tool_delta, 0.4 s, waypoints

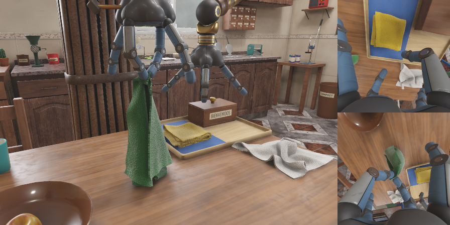R -52 80 562, 0 100 0, 53 0 85, 3, tips 0 -12 175, 116 0 177, -1 10 174, -116 0 177. L 129 200 842, -1 100 0, 11 0 99, 65, tips 0 43 179, 146 0 158, 0 -42 179, -143 0 160. Base. Camera 389, 0 30 95, 100 0 0

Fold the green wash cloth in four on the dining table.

R530502530500500510498t500505498i500500500m501493496r500500500 L500500500500500500499t500499500i500500500m500500500r496500497 B500500500
